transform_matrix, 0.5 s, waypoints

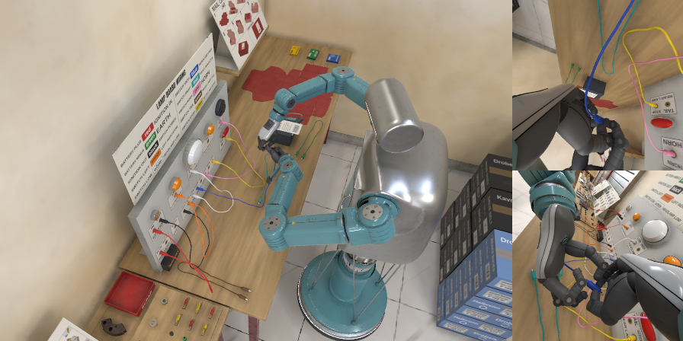R 493 -146 201, 0 0 -100, 51 86 0, 0, tips 18 35 106, 19 56 107, 7 45 63. L 485 -148 213, 85 -53 8, 33 63 70, 13, tips 17 -27 107, 17 -67 108, 7 -43 74. Base. Camera 200 877 1329, 20 -61 -77, -95 -32 0
right matrix: -0.861 0.509 0.001 0.493 0.509 0.861 0.001 -0.146 0.000 0.002 -1.000 0.201; gripper: 0.000; thumb: 0.018 0.035 0.106; index: 0.019 0.056 0.107; middle: 0.007 0.045 0.063
left matrix: 0.420 0.331 0.845 0.485 0.568 0.630 -0.529 -0.148 -0.708 0.702 0.077 0.213; gripper: 0.013; thumb: 0.017 -0.027 0.107; index: 0.017 -0.067 0.108; middle: 0.007 -0.043 0.074
base: 0.000 0.000 0.000

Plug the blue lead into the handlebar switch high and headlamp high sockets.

right matrix: -0.861 0.509 0.001 0.492 0.509 0.861 0.002 -0.146 0.000 0.002 -1.000 0.201; thumb: 0.020 0.049 0.099; index: 0.023 0.042 0.096; middle: 0.007 0.045 0.062
left matrix: 0.419 0.330 0.846 0.486 0.569 0.630 -0.528 -0.147 -0.707 0.703 0.076 0.213; gripper: 0.005; thumb: 0.017 -0.033 0.107; index: 0.018 -0.059 0.108
